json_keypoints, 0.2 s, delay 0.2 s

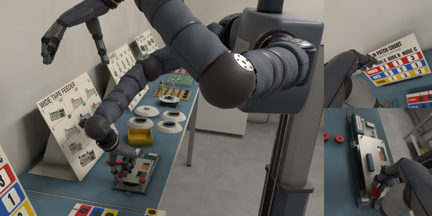R 453 -27 56, 0 1 -100, -79 -61 -1, 14, tips 14 33 124, 24 61 124, 6 62 125, -10 43 56, -22 42 51. L 560 254 503, 0 0 -100, -100 0 0, 96, tips 15 12 123, 21 -106 124, 4 -106 125, -13 -107 122, -28 -104 102. Base. Camera 475 1068 699, -12 -93 -35, -99 10 7
{"right": {"points": [453.1, -27.7, 176.0, 466.8, -16.8, 56.1, 440.0, -37.3, 55.9], "thumb": [14.4, 32.6, 123.6], "index": [23.9, 61.1, 124.4], "middle": [6.0, 61.6, 124.9], "ring": [-10.0, 43.2, 55.7], "little": [-21.9, 41.8, 50.7]}, "left": {"points": [560.3, 253.8, 622.9, 502.2, 253.8, 502.9, 618.2, 253.8, 502.8], "thumb": [15.1, 12.0, 123.1], "index": [21.1, -105.7, 124.2], "middle": [4.0, -106.2, 125.3], "ring": [-12.5, -106.9, 121.5], "little": [-28.1, -104.4, 102.2]}, "base": [0.0, 0.0, 0.000]}

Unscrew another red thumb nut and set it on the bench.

{"right": {"points": [452.9, -5.9, 194.9, 462.7, -1.8, 74.9, 444.0, -8.9, 74.8], "thumb": [14.1, 44.4, 120.0], "index": [23.1, 56.6, 122.9], "middle": [5.9, 54.6, 121.7], "ring": [-10.4, 42.8, 55.7], "little": [-21.2, 41.1, 51.4]}, "left": {"points": [559.8, 254.0, 622.9, 502.0, 253.9, 502.8, 618.0, 254.0, 503.0]}}
